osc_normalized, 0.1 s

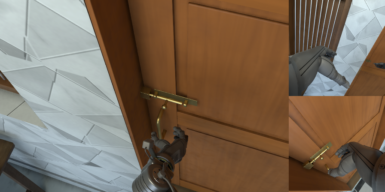R 370 -532 1396, 84 0 -55, -17 -95 -25, 47, tips 13 10 105, 18 70 106, 3 70 105, -10 71 102, -23 73 92. L 436 101 1536, -19 -86 -48, -94 30 -17, 81, tips 13 10 103, 18 -89 104, 3 -89 105, -11 -90 102, -24 -88 86. Camera 0 -397 2376, 45 -12 -89, -42 -90 -9

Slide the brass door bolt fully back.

[0.056, -0.025, -0.042, 0.045, -0.003, -0.033, -0.23, 0.000, 0.000, 0.000, 0.000, 0.000, 0.000, 0.000, 0.000, 0.000, 0.000, 0.000, 0.000, 0.000, 0.000, 0.000, 0.000, 0.000, 0.000, 0.000, 0.000, 0.000, -1.00, 0.000, 0.000, 0.000, 0.000, 0.000, 0.000, 0.000, 0.000, 0.000, 0.000, 0.000, 0.000, 0.000, 0.000, 0.000]
